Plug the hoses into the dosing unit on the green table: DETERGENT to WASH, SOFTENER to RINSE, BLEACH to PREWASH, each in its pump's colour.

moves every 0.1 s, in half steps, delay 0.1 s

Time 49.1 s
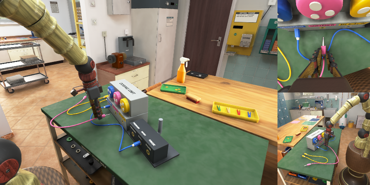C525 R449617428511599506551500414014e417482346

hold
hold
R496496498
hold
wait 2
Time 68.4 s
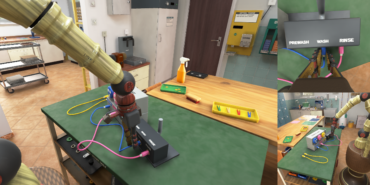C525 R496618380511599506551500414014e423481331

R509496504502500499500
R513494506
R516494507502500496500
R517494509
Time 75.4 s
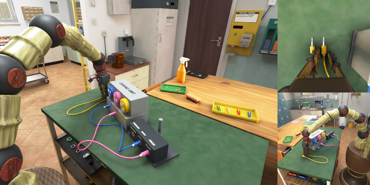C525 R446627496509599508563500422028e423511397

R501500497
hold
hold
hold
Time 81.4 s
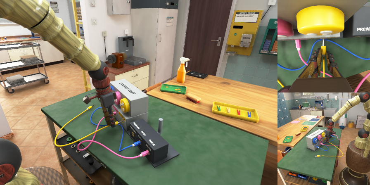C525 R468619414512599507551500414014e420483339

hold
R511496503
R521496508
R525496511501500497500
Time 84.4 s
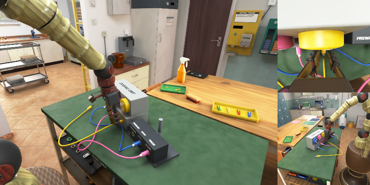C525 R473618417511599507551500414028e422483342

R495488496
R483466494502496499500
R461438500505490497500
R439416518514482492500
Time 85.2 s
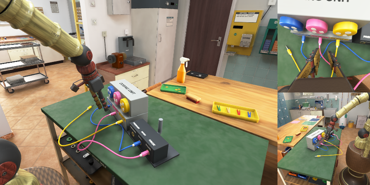C525 R453598427518594530570509429028e409479322

R410482595505460497500
R412498602488462503500
R413514601473464505500
R416530597463466508500
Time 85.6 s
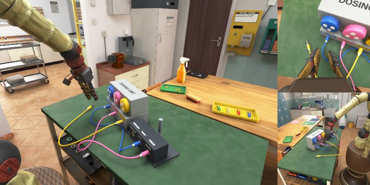C525 R436597447511595528586505449028e412480337

R423544586465470507500
R437552566477478504500
R455552541490484503500
R475540520
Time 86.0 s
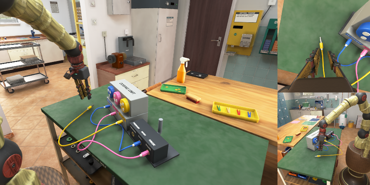C525 R422608461505599511593499463028e413486361

R488528507501496502500
hold
R500504500
hold
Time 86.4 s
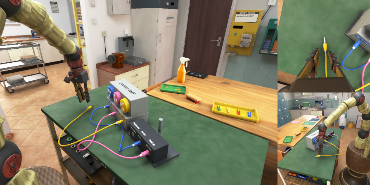C525 R421611463504599511594500465028e412487364

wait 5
R501496497
hold
hold
R504516495
R507538496
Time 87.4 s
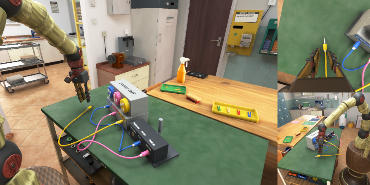C525 R421612463504599512594500465028e413488365

R509556495500498500500
R508556498500496500500
R504546495
R502534496
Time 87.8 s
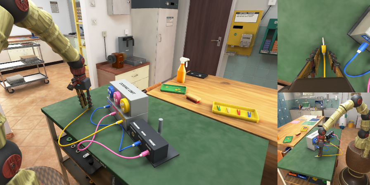C525 R423624462504599511594500466028e414491370

R501520497
R501510497
hold
hold
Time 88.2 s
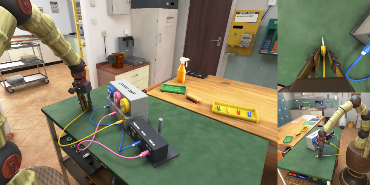C525 R423627462504599511594500467028e414492372

R498502497500500500472
hold
hold
hold
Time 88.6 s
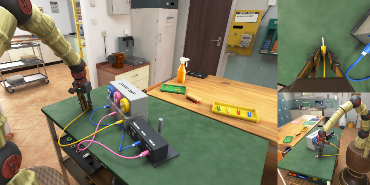C525 R423627463503599511594501467023e414492372

hold
hold
hold
hold
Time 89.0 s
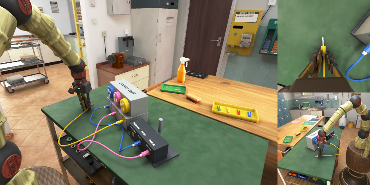C525 R423627463503599511594501467015e414492372

R503474493501502497500
R506444487502504499500
R514408473509508499500
R525396452515512498500
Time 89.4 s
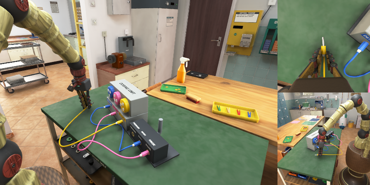C525 R424618460504599513593501464014e414488364

R534400436527514495500
R539412428536516495500
R542428422544518495500
R544438418547518493500
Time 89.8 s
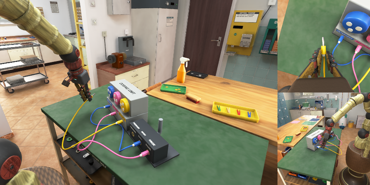C525 R432600447509593537589509455014e411480333

R549450410544520492500
R554458403537522492500
R560468397522524494500
R563478395506524499500
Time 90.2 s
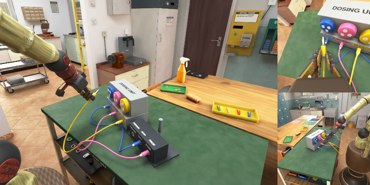C525 R442592428520579558582518446014e404482303

R568490395492526502500
R570500395482528506500
R569514401469528511500
R566522412459524517500
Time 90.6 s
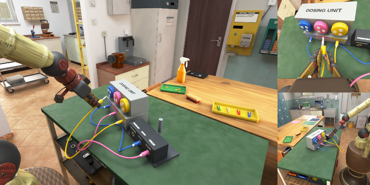C525 R455592408526585546571516431014e395483295

R564534420452522521500
R563546425453520526500
R562562428460520524500
R559576430469520518500
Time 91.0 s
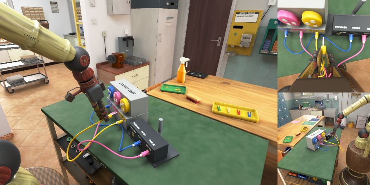C525 R467601393515598516559505419014e401479312

R548580444481516511500
R535574461490510506500
R523554479496506500500
R514538492
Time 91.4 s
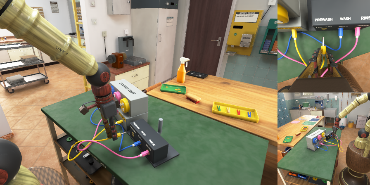C525 R475616385510599507551501414014e411480323

R505518497
R502506499
hold
R499498498
hold
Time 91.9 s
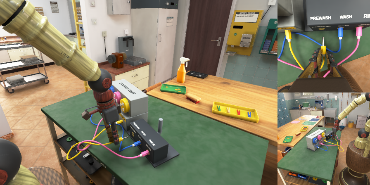C525 R476618385511599506551500414014e413480325

hold
R505496501
R510496506502500499500
R514496508502500496500
R514498508
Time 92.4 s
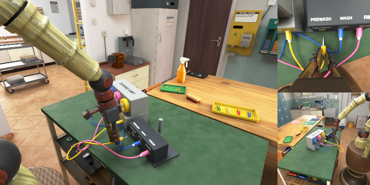C525 R477618386511599507551500414014e414480326

R517496509
R520496509
R520496509
R516498507
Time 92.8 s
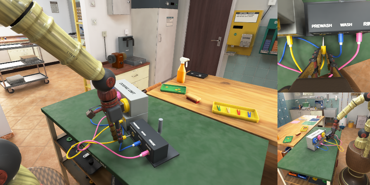C525 R481618388512599507551500414014e416481329

R509498504
hold
hold
hold
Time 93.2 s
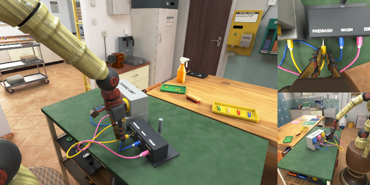C525 R482619390512599507552500414014e417481330

R511496503
R520496509501500497500
R526494512
R522494510
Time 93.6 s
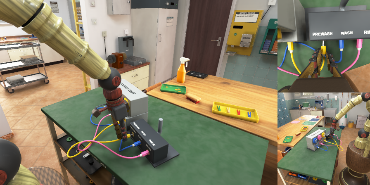C525 R485619391512599507552499414014e420481332

R522494510502502496500
R522494510
R525494511
R525494511
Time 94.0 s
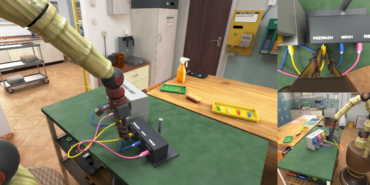C525 R487618393512599507552500414014e422481334

R521492508
R517492506503502493500
hold
hold
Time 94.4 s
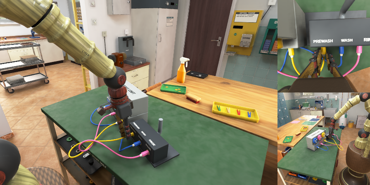C525 R488618393512599506552499414014e423482334

R507494500504502495500
R499496494502502496500
R497496495
R497496495501502497500
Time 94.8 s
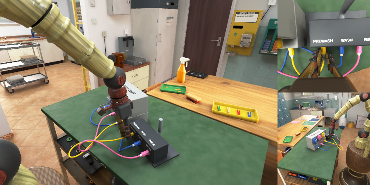C525 R488618393512599507552500414014e422481333

hold
hold
R497496495502502499514
hold
hold
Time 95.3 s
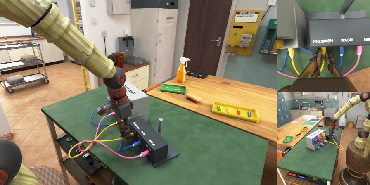C525 R488618393512599507551500414015e421481333

hold
hold
hold
R498488497
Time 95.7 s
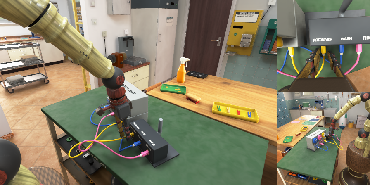C525 R487618393513599507551500414028e421481333

R492468491
R483442487502500496500
R475420482507500491500
R469412479513500487500
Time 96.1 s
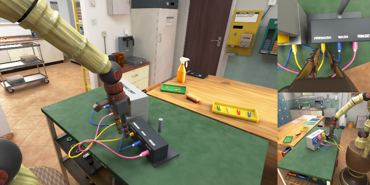C525 R485609391515598509551500414028e413479325

R469416479518500483500
R471424478520500479500
R472428480522500475500
R473430481520500479500
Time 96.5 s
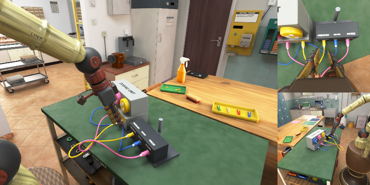C525 R479593387530593523551505414028e393481305

R475434482516500484500
R480446486511500491500
R487462489
R491476493
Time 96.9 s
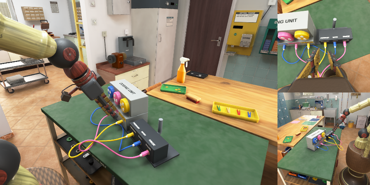C525 R474582384537588531552508415028e381485293

hold
R500496500500500500500
hold
R501498497
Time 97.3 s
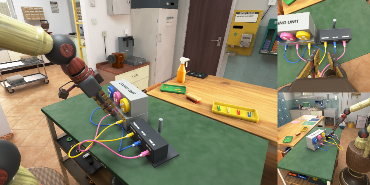C525 R474581384537588531552508415028e380485292

hold
hold
hold
hold
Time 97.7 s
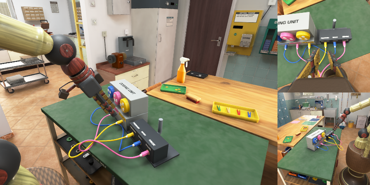C525 R474581384537588531552508415028e380485292

hold
hold
hold
hold
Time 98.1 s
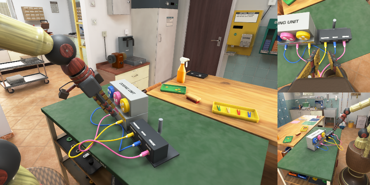C525 R474581384537588531552508415028e380485292

done
